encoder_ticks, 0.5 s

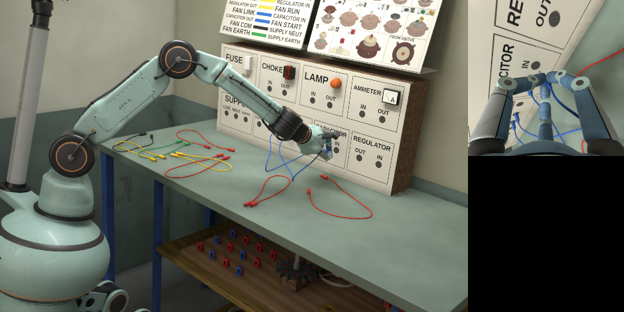R joints 38 30 84 93 36 79, 653 -340 98, 86 0 -50, -50 10 -86, 6, tips 0 -10 143, 10 3 145, -11 5 146. Torso joints 101. Base. Camera -693 -1259 630, 67 66 -34, 72 -69 7
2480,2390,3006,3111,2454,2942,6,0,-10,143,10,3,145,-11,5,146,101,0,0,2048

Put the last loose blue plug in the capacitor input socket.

2472,2413,2973,3097,2453,2959,0,0,-6,142,-3,1,138,4,-2,138,101,0,0,2048
